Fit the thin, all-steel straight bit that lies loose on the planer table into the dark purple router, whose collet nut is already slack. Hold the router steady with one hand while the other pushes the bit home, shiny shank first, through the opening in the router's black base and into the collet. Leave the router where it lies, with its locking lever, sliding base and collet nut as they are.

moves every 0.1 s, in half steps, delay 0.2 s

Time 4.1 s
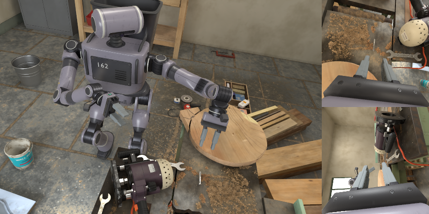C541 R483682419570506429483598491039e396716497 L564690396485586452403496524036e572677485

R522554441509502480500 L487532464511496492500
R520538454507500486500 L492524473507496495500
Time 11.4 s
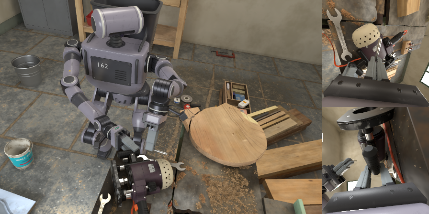C541 R496695397572498431501600499029e409689489 L503672379488584448471447420006e533663466

L441502500491470518500
L440504502491468518500
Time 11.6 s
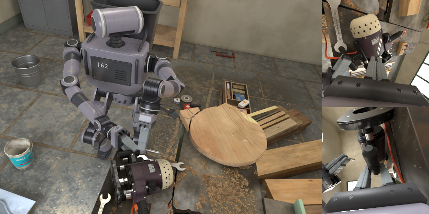C541 R496695397572498431501600499029e409689489 L497672379489582444484443419006e530664465

L443508501492470519500e476522494
L444510502492472519500
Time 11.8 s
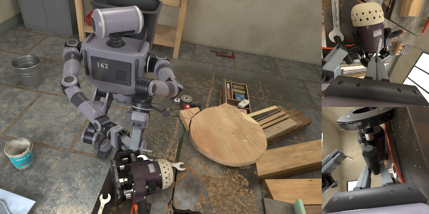C541 R496695397572498431501600499029e409689489 L490673379490579440498439421006e529666465

L453510503493474514500
L465508502494480511500
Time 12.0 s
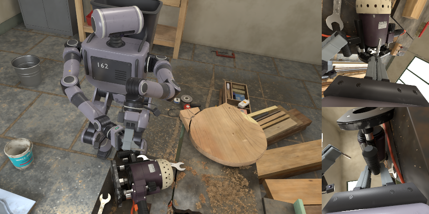C541 R496695397572498431501600499029e409689488 L484674380492577436511437423006e526668464

L481506501
L496502500499498502500
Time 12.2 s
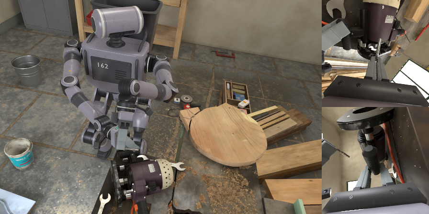C541 R496695397572498431501600499029e409689488 L480675380494575434519436426006e524669464

hold
hold
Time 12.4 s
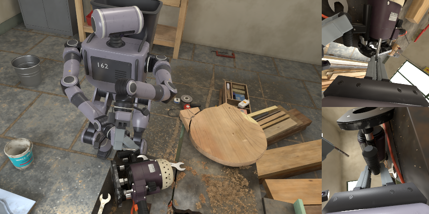C541 R496695397572498431501600499029e409689489 L479675380494574433521436426006e523670463

hold
L479504498496502503500
L453506495491506504500
L431508493488510505500
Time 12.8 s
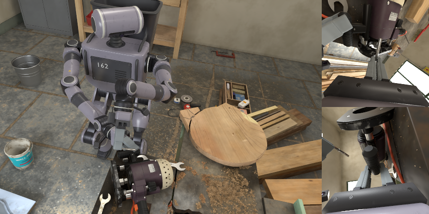C541 R496695397572498431501600499029e409689488 L479675380494574433521435427006e523670463

L421508492486512506500
L419514487483512507500
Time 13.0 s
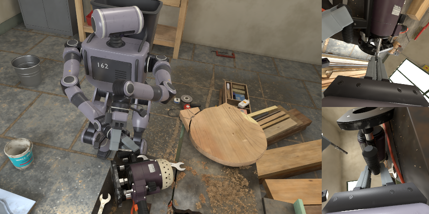C541 R496695397572498431501600499029e409689488 L472676379490571430520433429006e520671463

L427520480484510505500
L458532469489504503500
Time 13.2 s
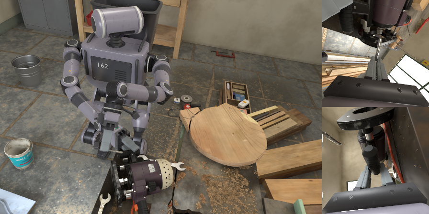C541 R496695397572498431501600499029e409689489 L463677378485567427518429432006e516673463

L488542458494500499500
L508548450495498497500
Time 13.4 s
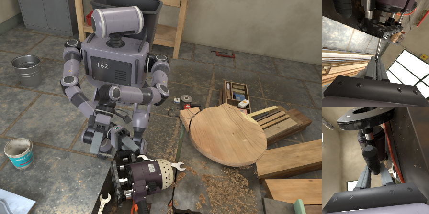C541 R496695397572498431501600499029e409689489 L455679376482562424517426435006e512675463

L515546451496496495500
L519544456497494494500
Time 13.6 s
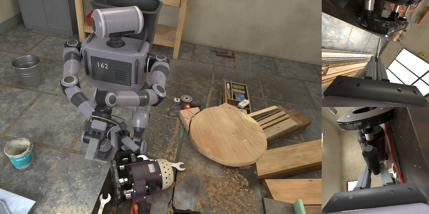C541 R496695397572498431501600499029e409689489 L455685371483561423517425436006e509676463

L522538462495492493500
L527528474496490491500
